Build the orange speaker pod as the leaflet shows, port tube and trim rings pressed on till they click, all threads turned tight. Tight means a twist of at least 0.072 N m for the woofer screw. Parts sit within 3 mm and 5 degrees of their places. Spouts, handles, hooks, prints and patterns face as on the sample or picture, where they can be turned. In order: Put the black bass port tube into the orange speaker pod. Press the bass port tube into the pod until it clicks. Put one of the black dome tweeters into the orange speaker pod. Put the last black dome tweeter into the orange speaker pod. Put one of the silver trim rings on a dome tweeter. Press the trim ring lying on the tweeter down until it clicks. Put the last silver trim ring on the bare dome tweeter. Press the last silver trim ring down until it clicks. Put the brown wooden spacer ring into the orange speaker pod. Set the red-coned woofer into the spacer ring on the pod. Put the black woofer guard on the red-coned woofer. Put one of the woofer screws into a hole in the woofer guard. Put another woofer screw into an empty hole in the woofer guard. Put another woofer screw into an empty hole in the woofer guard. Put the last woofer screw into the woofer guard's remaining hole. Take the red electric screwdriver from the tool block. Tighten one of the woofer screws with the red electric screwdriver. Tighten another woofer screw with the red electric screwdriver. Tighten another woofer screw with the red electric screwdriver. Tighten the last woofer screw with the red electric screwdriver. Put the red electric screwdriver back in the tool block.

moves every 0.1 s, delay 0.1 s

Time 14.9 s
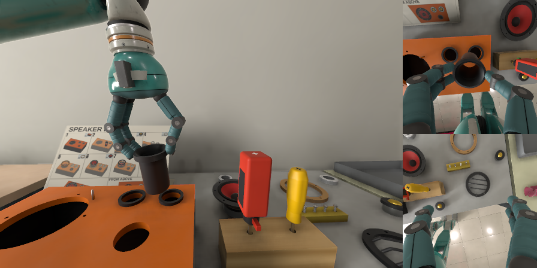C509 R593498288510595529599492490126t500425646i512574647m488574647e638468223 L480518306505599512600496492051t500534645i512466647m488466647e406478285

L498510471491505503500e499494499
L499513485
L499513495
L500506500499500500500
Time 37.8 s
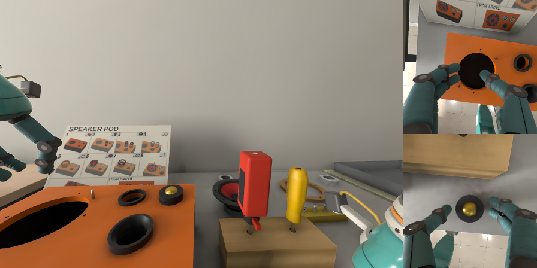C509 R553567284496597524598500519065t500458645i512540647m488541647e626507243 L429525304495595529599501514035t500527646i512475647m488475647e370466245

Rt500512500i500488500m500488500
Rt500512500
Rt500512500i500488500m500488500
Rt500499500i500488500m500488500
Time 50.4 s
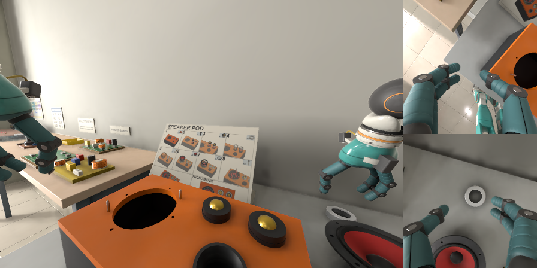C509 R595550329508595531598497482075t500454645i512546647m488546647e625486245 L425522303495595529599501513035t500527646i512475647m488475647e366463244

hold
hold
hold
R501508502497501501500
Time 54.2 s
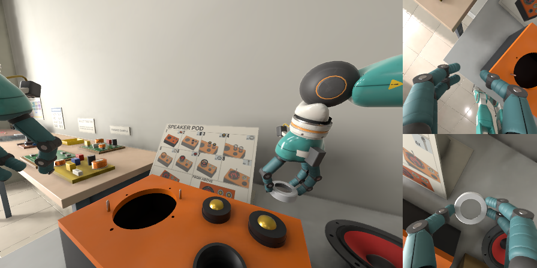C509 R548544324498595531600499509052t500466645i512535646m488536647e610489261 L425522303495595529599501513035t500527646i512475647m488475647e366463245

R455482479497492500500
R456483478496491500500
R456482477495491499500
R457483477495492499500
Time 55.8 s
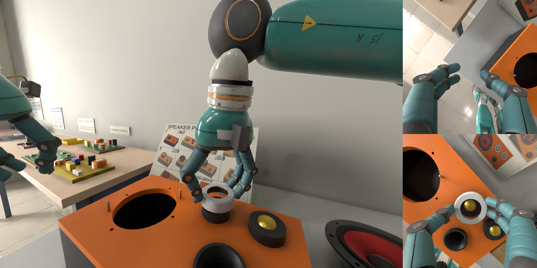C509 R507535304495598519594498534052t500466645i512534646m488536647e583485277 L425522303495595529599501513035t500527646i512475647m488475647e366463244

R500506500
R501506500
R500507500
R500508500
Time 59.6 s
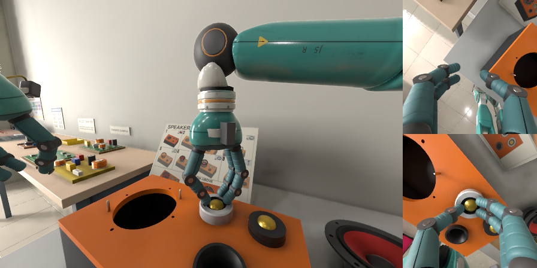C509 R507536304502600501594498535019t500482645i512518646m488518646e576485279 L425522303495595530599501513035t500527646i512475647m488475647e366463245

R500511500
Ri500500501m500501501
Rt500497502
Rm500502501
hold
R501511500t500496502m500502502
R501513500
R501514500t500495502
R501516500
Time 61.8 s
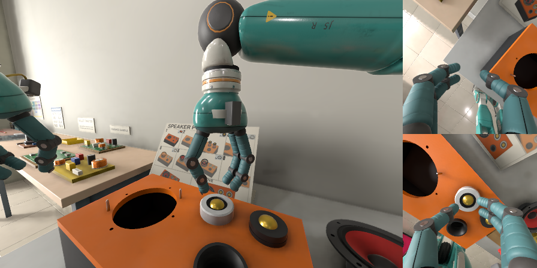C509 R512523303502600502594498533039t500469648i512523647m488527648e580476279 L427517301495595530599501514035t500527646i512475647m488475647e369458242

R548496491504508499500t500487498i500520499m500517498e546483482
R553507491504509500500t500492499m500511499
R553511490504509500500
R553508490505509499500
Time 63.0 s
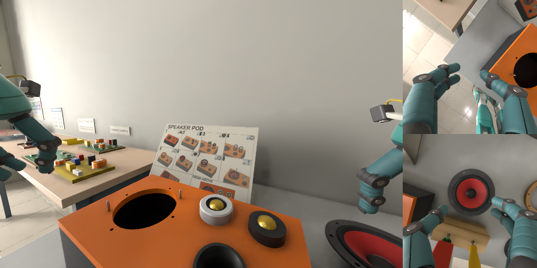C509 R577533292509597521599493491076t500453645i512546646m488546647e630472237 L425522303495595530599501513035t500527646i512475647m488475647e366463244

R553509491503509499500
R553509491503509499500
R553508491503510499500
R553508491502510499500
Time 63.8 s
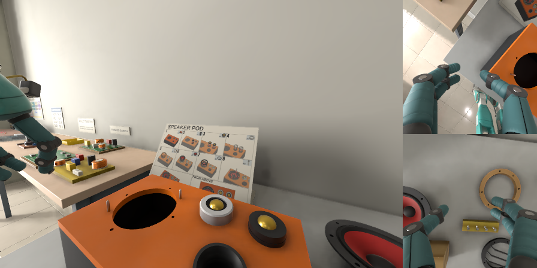C509 R623540284518595525593492463076t500453645i512546646m488546647e636458204 L425522303495595529599501513035t500527646i512475647m488475647e366463244

R553508491501509499500
R553508491501509499500
R553508492501510499500
R553508492500510499500
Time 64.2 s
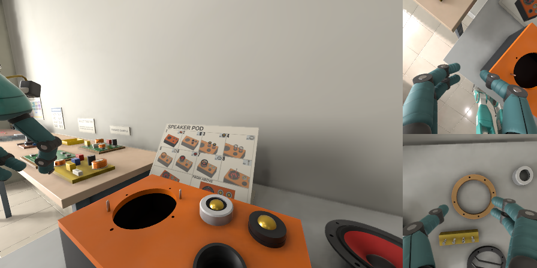C509 R646543280522595523586492450076t500453645i512546646m488546647e635454199 L425522303495595529599501513035t500527646i512475647m488475647e366463244

R553508491500510499500
R553508491500510499500
R553508491500509499500
R551508492501509499500
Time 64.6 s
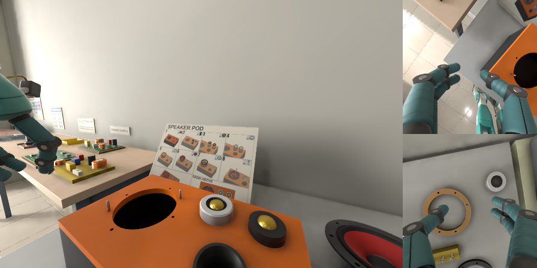C509 R670547276526595519578491438076t500453645i512546646m488546647e636456200 L425522303495595529599501513035t500527646i512475647m488475647e366463244

R548507492501509498500
R539506493500507498500
R527505495500505499500
R515502498
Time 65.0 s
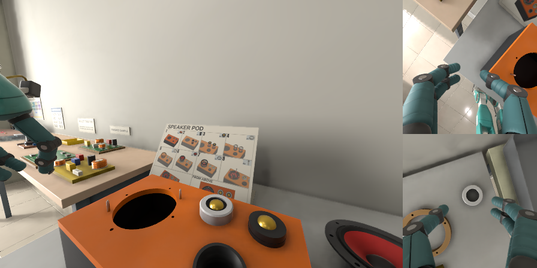C509 R688550272529594517570491429076t500453645i512546646m488546647e637462203 L425522303495595529599501513035t500527646i512475647m488475647e366463244

hold
hold
hold
R502508502499500503500
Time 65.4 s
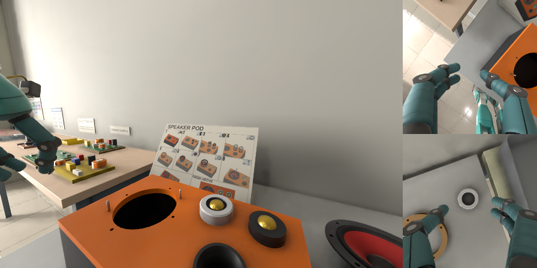C509 R691550272530594517569491429076t500453645i512546646m488546647e638464204 L425522303495595529599501513035t500527646i512475647m488475647e366463244

R505517504499500506500
R508525506499500509500e501526521
R509529506499500510500e499531526
R506529505499499507500
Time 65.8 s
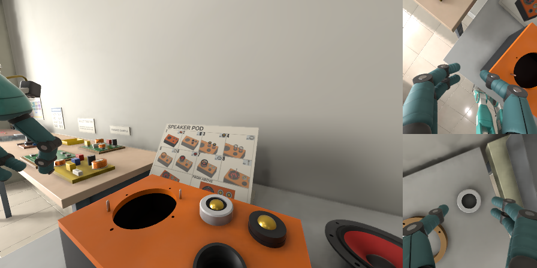C509 R693558274520597515570497429076t500453645i512546646m488546647e638471209 L425522303495595529599501513035t500527646i512475647m488475647e366463245

R503526501499499503500
R501519499
R500513500
hold
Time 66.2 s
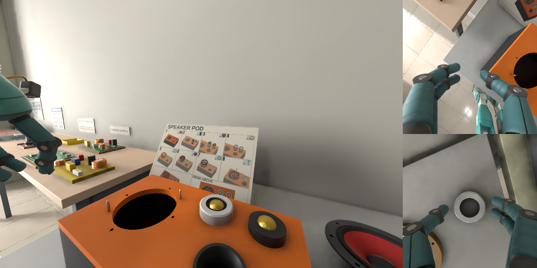C509 R694568274515598514571500429076t500453645i512546646m488546647e637481216 L425522303495595529599501513035t500527646i512475647m488475647e366463244

R500502500
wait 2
Rt500505500i500495500m500496500
Rt500512500i500488500m500488500
Rt500512500i500488500m500488500
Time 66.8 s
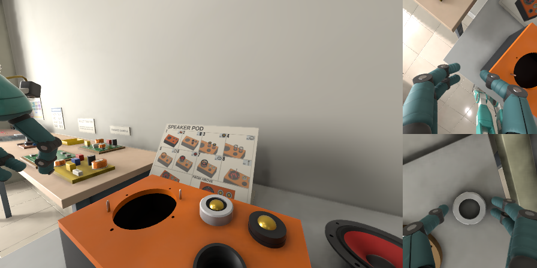C509 R694569274515598514571500429075t500453645i512545646m488546647e637482217 L425522303495595529599501513035t500527646i512475647m488475647e366463244

Rt500512500i500488500m500488500
Rt500512500i500488500m500488500
Rt500504500i500498500m500497500
Rt500510498i500495499m500493499
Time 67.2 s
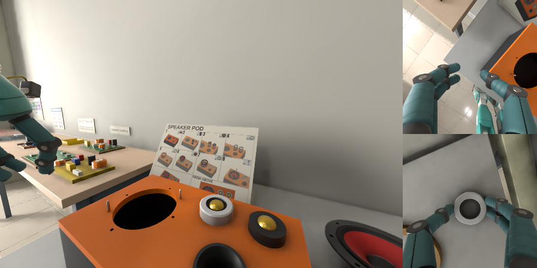C509 R694569274515598514571499429053t500464646i512534647m488535647e637482217 L425522303495595529599501513035t500527646i512475647m488475647e366463244

Rt500516496i500491498m500489498
R499499500i500490498m500488497
R498491500t500517496i500487498m500485497
R494482501500499500500
R478480503501497499500
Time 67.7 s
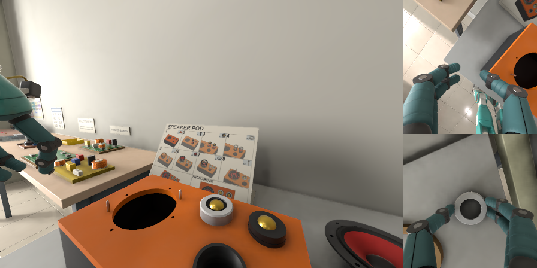C509 R693567274515598514571499429052t500465646i512534647m488536647e637481216 L425523303495595529599501513035t500527646i512475647m488475647e366463244

R462482504501494499500
R452486504500492499500
R448488506500491499500
R447490506501491499500
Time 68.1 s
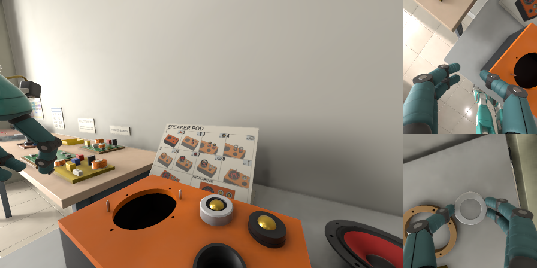C509 R680560276516597516576498435052t500465646i512534647m488535647e638468208 L425522303495595529599501513035t500527646i512475647m488475647e366463244

R447490506501491498500
R446490506501490498500
R446489506501490499500
R447489506500491499500
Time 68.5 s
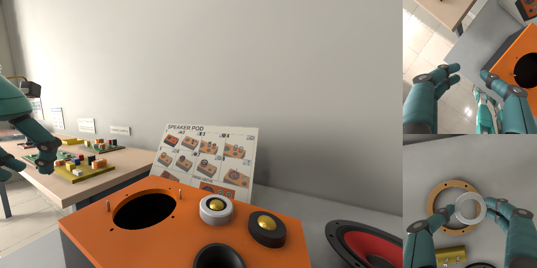C509 R657555279517596520584496446052t500465646i512534647m488535647e637461203 L425522303495595529599501513035t500527646i512475647m488475647e366463245

R448490505500491499500
R448490506500491500500
R448490506500491500500
R447489506500491499500
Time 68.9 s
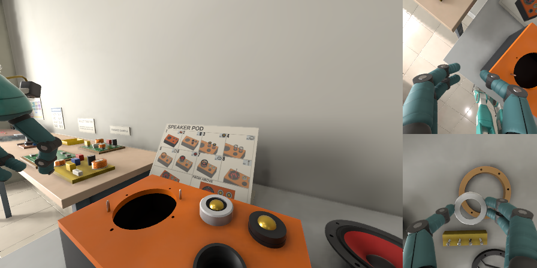C509 R634550281516596523591495458052t500465646i512534647m488535647e637459203 L425522303495595529599501513035t500527646i512475647m488475647e366463244

R448489505500491499500
R449490505499491500500
R448490506499491501500e500511521
R448490506499491501500
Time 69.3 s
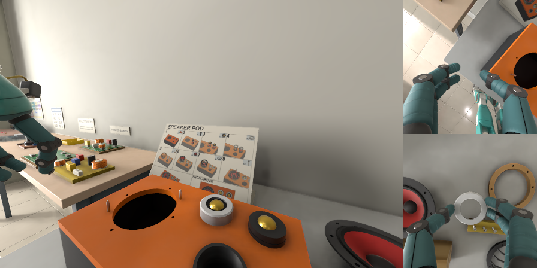C509 R612545284514596525595494471052t500465646i512534647m488535647e637462208 L425522303495595529599501513035t500527646i512475647m488475647e366463245

R449490506499491500500
R449489506499490500500
R448489506499490501500
R448489506499491501500e488515540
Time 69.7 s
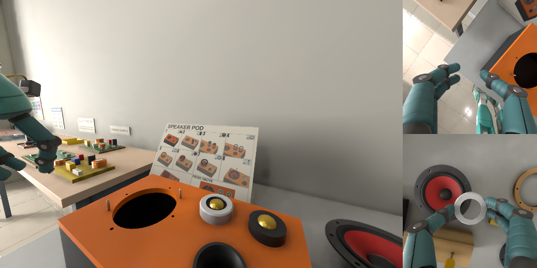C509 R589540287510596526599494484052t500465646i512534647m488535647e636469221 L425522303495595529599501513035t500527646i512475647m488475647e366462244

R448489506498491501500e485513542
R449489506498491502500e480512543
R449490507498491502500e476511543
R449490507498491502500
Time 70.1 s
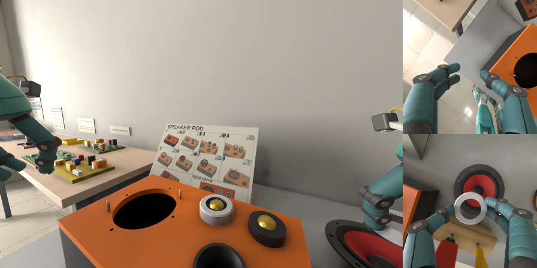C509 R566536290505597525600495498052t500465646i512534647m488535647e629475239 L425522303495595529599501513035t500527646i512475647m488475647e366463245

R449489506498491502500
R449490506498490502500
R449490506499490502500
R452493506499491501500
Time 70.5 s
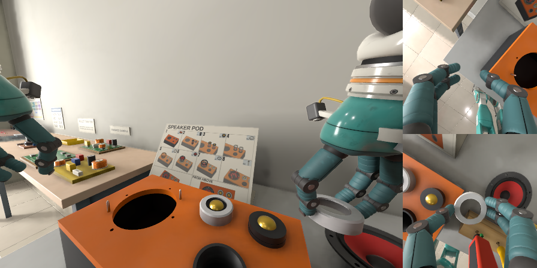C509 R544531293499597522599498512052t500465646i512534647m488535647e616479257 L425523303495595529599501513035t500527646i512475647m488475647e366463245

R458497505499493501500
R474505503499496501500
R489513501500498501500
R498511500
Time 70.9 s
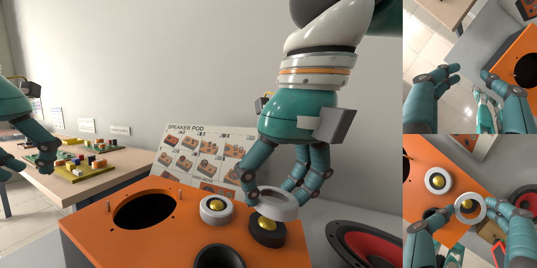C509 R527530295496598520597499522052t500465646i512534647m488535647e602481268 L425523303495595529599501513035t500527646i512475647m488475647e366463244

hold
hold
hold
R499503500501500499500
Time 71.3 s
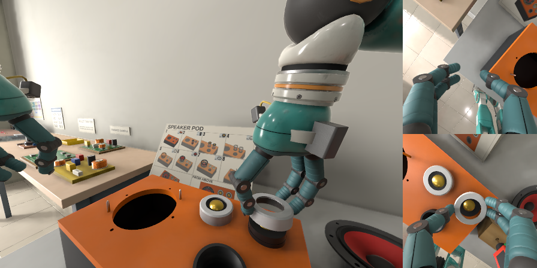C509 R526533295495598521597500523052t500465646i512534647m488535647e602482268 L425523303495595529599501513035t500527646i512475647m488475647e366463244

R497506499502500498500
R497507498502500498500
R499507499502500498500
R500507499
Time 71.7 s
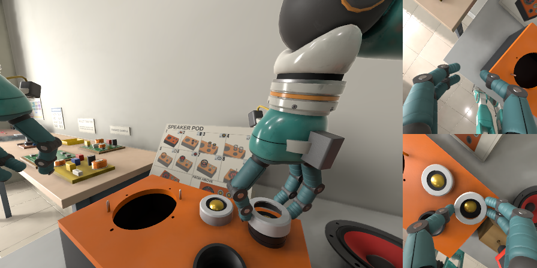C509 R525535294498597523597497523052t500465646i512534647m488535647e600483269 L425523303495595529599501513035t500527646i512475647m488475647e366463244

R500507500
R500508500
R500508500
R500505500
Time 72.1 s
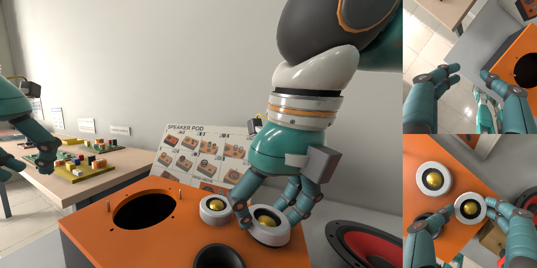C509 R525539294498597524597496523052t500465646i512534647m488535647e600485269 L425523303495595529599501513035t500527646i512475647m488475647e366463244

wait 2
Rt500512497i500490498m500489498
Rt500504499i500497499m500496499
Rt500499500i500501500m500501500
Rt500498500i500502500m500502500
Rt500497500i500504500m500504500
Rt500497500i500504500m500504500
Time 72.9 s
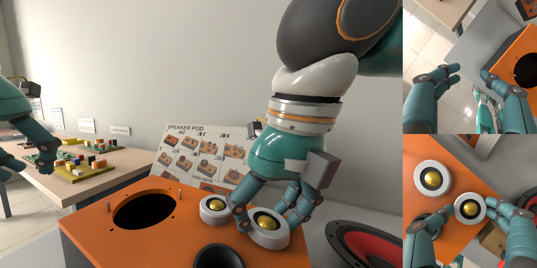C509 R525539294498597524597496523056t500463646i512535647m488537647e600486269 L425523303495595529599501513035t500527646i512475647m488475647e366463244

Rt500497500
Rm500501500
R500500500499500500500
R500496501494500499500
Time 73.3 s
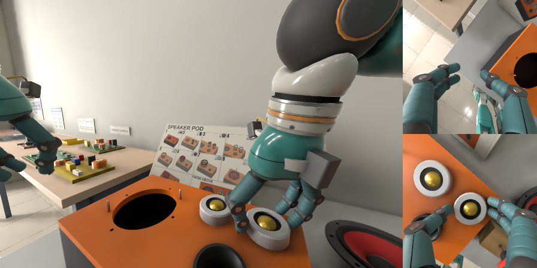C509 R525539294498597524597496523062t500460645i512539647m488540647e600486269 L425523303495595529599501513035t500527646i512475647m488475647e366463244

R500491502488500498500t500504500i500496500m500496500
R500489502485500498500t500512500i500488500m500488500
R499491502484500498500t500512500i500488500m500488500
R499494501490500499500t500512500i500488500m500488500
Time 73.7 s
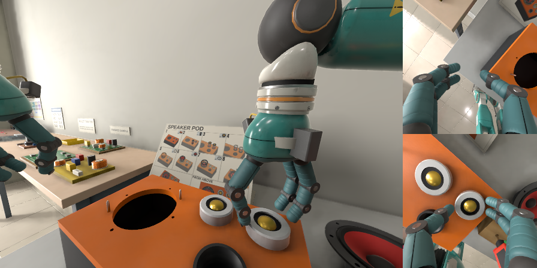C509 R525536294501600506597498523050t500466646i512533647m488534647e597483271 L425523303495595529599501513035t500527646i512475647m488475647e366463244

Rt500505500i500497500m500496500
Rt500505499i500496499m500496499
R501500500500500500500t500503500i500496500m500496500
Rt500505500i500495500m500495500
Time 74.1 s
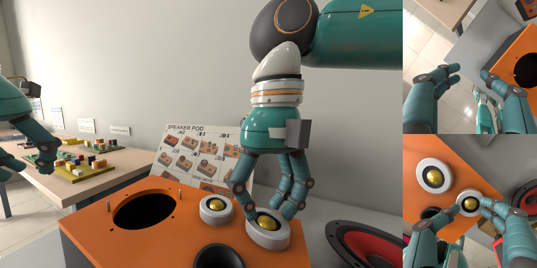C509 R525535294501600500597499524034t500474645i512525646m488526647e595483272 L425523303495595529599501513035t500527646i512475647m488475647e366463244

Ri500496500m500495500
Rt500504499m500497499
Rt500502500i500498500m500498500
R500501500t500506498i500495499m500495499
R500504500t500514495i500489497m500489497
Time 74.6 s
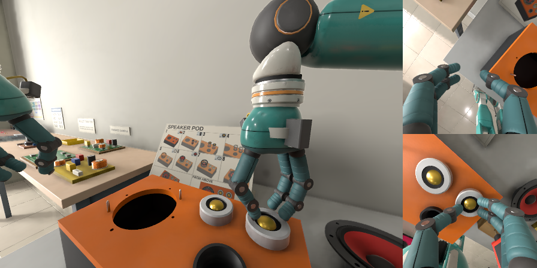C509 R525535294501600500597499524024t500480645i512521646m488521646e596483272 L425523303495595529599501513035t500527646i512475647m488475647e366463244

R500506500t500501500i500498500m500499500
R500507500t500507498i500494498m500494498
R500507500t500492503i500504502m500504502
R500508500i500505502m500504502
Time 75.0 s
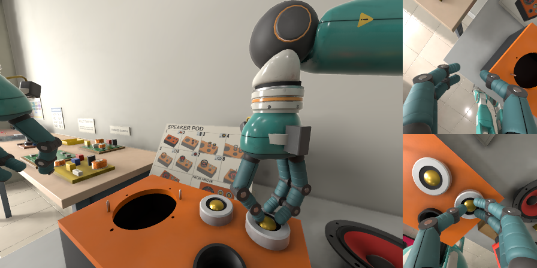C509 R525537295501600500597499524010t500487643i512514644m488514644e596484272 L425522303495595529599501513035t500527646i512475647m488475647e366463244

R500509500m500506503
R500510500t500495502i500507503m500507503
Ri500508504m500508504
R500510500t500493503i500509504m500509504
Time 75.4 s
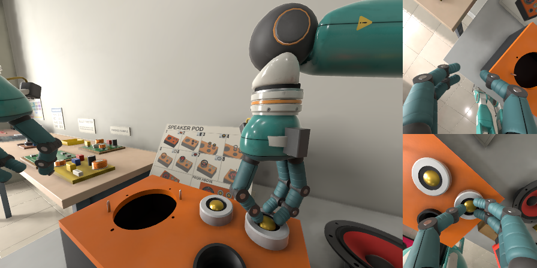C509 R525538297501600501597498523012t500485644i512514644m488514644e595485274 L425524306495595529599501513035t500527646i512475647m488475647e366464248

Rt500492503i500510504m500510504
Rt500491503i500510504m500510504
Rt500490503i500511504m500511504
Rt500488504i500512505m500512505
R500512500t500487504i500513505m500513505
R501513500t500486504i500514505m500514505
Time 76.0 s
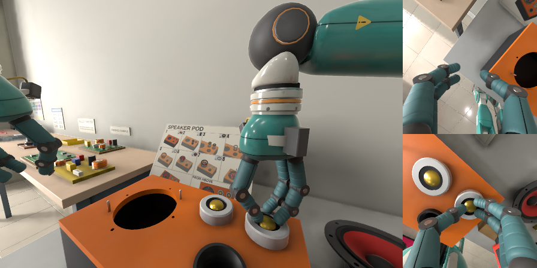C509 R525537295502600501597498524012t500485644i512515645m488515645e595484272 L425523303495595529599501513035t500527646i512475647m488475647e366463245

R500514500t500485504i500515505
R500515500m500515505
R500516500t500483504i500516506m500516505
Ri500517506m500517505
Rt500481505i500518506m500518505
Ri500519506m500519505
Rt500480505i500520506m500520505
Rt500479505i500521506m500521506
Rt500478505i500522506
R501508500t500474504i500525506m500525505
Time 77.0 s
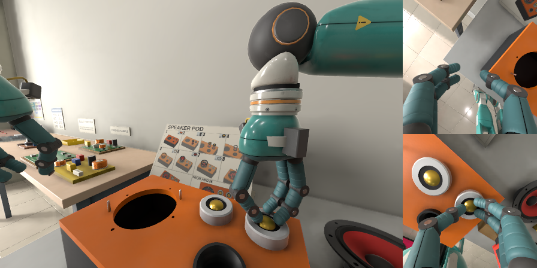C508 R525536297502600501597498524012t500485644i512515645m488515645e596483275 L426522304495595529599501514035t500527646i512475647m488475647e367462246

R502491500t500473504i500526506m500526505
R511480499500503500500t500468503i500530504m500531503
R527480497504506501500t500488499i500520498m500518498
R541490494506509501500t500494498i500508496m500508497
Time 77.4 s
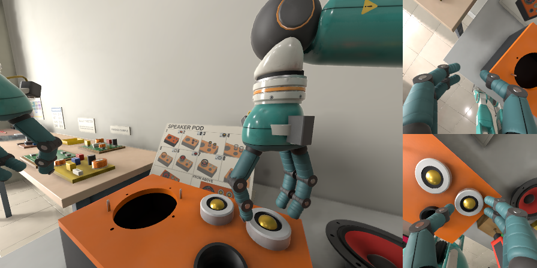C509 R527533294502600501598498522060t500460648i512538651m488538650e597481271 L425522303495595529599501513035t500527646i512475647m488475647e366463244

R549502493506511500500t500492498i500508496m500508497
R550509493506511500500t500485499i500513498m500514499
R550511493506511500500t500481500i500521499m500521499
R550511493506512500500t500477500i500523500m500523500
